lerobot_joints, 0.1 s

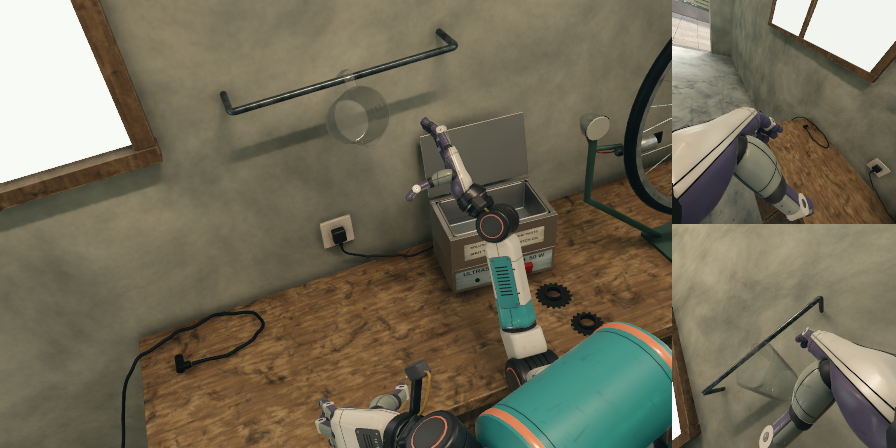R joints 34 26 42 107 48 -37 36, 526 -557 461, 96 24 16, 11 -82 56, 93, tips 15 -37 105, 21 130 99, 4 132 103, -12 133 100, -32 124 77. L joints 103 30 -48 141 71 -111 153, 370 -1 450, 38 -74 -56, -84 -53 13, 93, tips 15 10 122, 21 -103 119, 4 -105 123, -13 -106 119, -28 -101 98. Torso joints 413. Camera 42 441 1220, 45 -63 -63, -87 -46 -16
{"right_j1.pos": 33.6, "right_j2.pos": 26.1, "right_j3.pos": 41.9, "right_j4.pos": 106.8, "right_j5.pos": 48.0, "right_j6.pos": -36.6, "right_j7.pos": 36.2, "right_grip.pos": 100, "right_thumb_x.pos": 14.7, "right_thumb_y.pos": -36.9, "right_thumb_z.pos": 105.1, "right_index_x.pos": 20.8, "right_index_y.pos": 130.4, "right_index_z.pos": 99.5, "right_middle_x.pos": 4.1, "right_middle_y.pos": 132.2, "right_middle_z.pos": 103.0, "right_ring_x.pos": -12.3, "right_ring_y.pos": 132.6, "right_ring_z.pos": 99.8, "right_little_x.pos": -32.1, "right_little_y.pos": 123.8, "right_little_z.pos": 76.9, "left_j1.pos": 102.5, "left_j2.pos": 30.2, "left_j3.pos": -48.1, "left_j4.pos": 140.9, "left_j5.pos": 70.8, "left_j6.pos": -111.4, "left_j7.pos": 152.7, "left_grip.pos": 100, "left_thumb_x.pos": 15.0, "left_thumb_y.pos": 9.7, "left_thumb_z.pos": 122.0, "left_index_x.pos": 21.3, "left_index_y.pos": -103.4, "left_index_z.pos": 119.1, "left_middle_x.pos": 4.0, "left_middle_y.pos": -104.9, "left_middle_z.pos": 122.9, "left_ring_x.pos": -12.6, "left_ring_y.pos": -105.6, "left_ring_z.pos": 119.4, "left_little_x.pos": -28.4, "left_little_y.pos": -101.5, "left_little_z.pos": 98.4, "t1.pos": 412.9}

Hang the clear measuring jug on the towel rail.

{"right_j1.pos": 33.7, "right_j2.pos": 26.1, "right_j3.pos": 41.8, "right_j4.pos": 106.7, "right_j5.pos": 47.9, "right_j6.pos": -36.5, "right_j7.pos": 36.1, "right_grip.pos": 100, "right_thumb_x.pos": 14.5, "right_thumb_y.pos": -36.9, "right_thumb_z.pos": 104.6, "right_index_x.pos": 20.7, "right_index_y.pos": 130.6, "right_index_z.pos": 99.3, "right_middle_x.pos": 4.1, "right_middle_y.pos": 132.4, "right_middle_z.pos": 102.9, "right_ring_x.pos": -12.2, "right_ring_y.pos": 132.7, "right_ring_z.pos": 99.7, "right_little_x.pos": -32.2, "right_little_y.pos": 123.8, "right_little_z.pos": 76.7, "left_j1.pos": 102.4, "left_j2.pos": 30.3, "left_j3.pos": -48.1, "left_j4.pos": 140.8, "left_j5.pos": 70.7, "left_j6.pos": -111.3, "left_j7.pos": 152.6, "left_grip.pos": 100, "left_thumb_x.pos": 15.0, "left_thumb_y.pos": 9.7, "left_thumb_z.pos": 122.0, "left_index_x.pos": 21.3, "left_index_y.pos": -103.4, "left_index_z.pos": 119.1, "left_middle_x.pos": 4.0, "left_middle_y.pos": -104.9, "left_middle_z.pos": 122.9, "left_ring_x.pos": -12.6, "left_ring_y.pos": -105.6, "left_ring_z.pos": 119.4, "left_little_x.pos": -28.4, "left_little_y.pos": -101.5, "left_little_z.pos": 98.4, "t1.pos": 412.9}
